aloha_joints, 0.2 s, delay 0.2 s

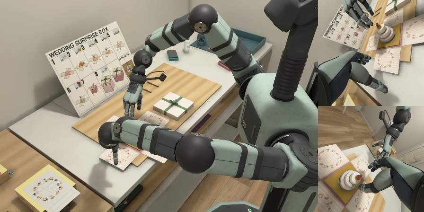R joints 144 -2 -26 103 -58 -21 -47, 501 -184 137, 1 -1 -100, 47 88 0, 50, tips 13 8 104, 20 70 106, 5 71 106, -8 34 55. L joints 112 10 57 70 26 -34 -83, 577 -28 92, 0 0 -100, -25 97 0, 81, tips 13 10 103, 18 -89 104, 3 -89 105, -11 -90 102. Torso joints 635. Base. Camera 468 718 880, -5 -78 -62, -100 6 1
[1.963, 0.181, 0.990, 1.220, 0.459, -0.586, -1.452, 1.00, 0.013, 0.010, 0.103, 0.018, -0.089, 0.104, 0.003, -0.089, 0.105, -0.011, -0.090, 0.102, 2.511, -0.034, -0.445, 1.789, -1.011, -0.366, -0.825, 0.62, 0.013, 0.008, 0.104, 0.020, 0.070, 0.106, 0.005, 0.071, 0.106, -0.008, 0.034, 0.055, 0.635, 0.000, 0.000, 0.000]

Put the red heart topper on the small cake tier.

[1.963, 0.182, 0.991, 1.221, 0.459, -0.585, -1.451, 1.00, 0.013, 0.010, 0.103, 0.018, -0.089, 0.104, 0.003, -0.089, 0.105, -0.011, -0.090, 0.102, 2.453, -0.035, -0.438, 1.809, -0.993, -0.305, -0.874, 0.39, 0.013, 0.018, 0.104, 0.020, 0.061, 0.106, 0.005, 0.060, 0.106, -0.008, 0.034, 0.056, 0.635, 0.000, 0.000, 0.000]
